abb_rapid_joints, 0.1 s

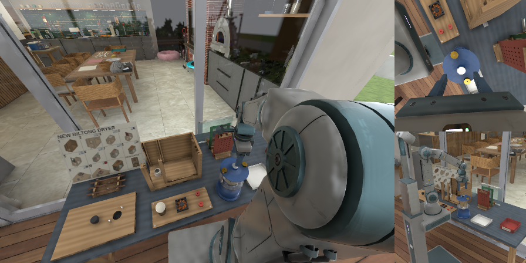R joints 24 -8 5 130 1 58 82, 345 -98 293, 0 0 -100, 98 -21 0, 63. Torso joints 497. Base. Camera 7 135 758, 75 -14 -65, -18 -98 0
MoveAbsJ [24.4,-8.1,4.8,129.9,1.1,58.0,82.0], vmax, fine, tool0;
g_MoveTo 63.0;
Set_torso [497.4];
Set_base [0.0,0.0,0.0];

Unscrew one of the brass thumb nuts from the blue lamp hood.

MoveAbsJ [25.9,-8.8,8.8,132.1,1.8,56.3,110.5], vmax, fine, tool0;
g_MoveTo 54.0;
Set_base [0.1,0.0,0.0];
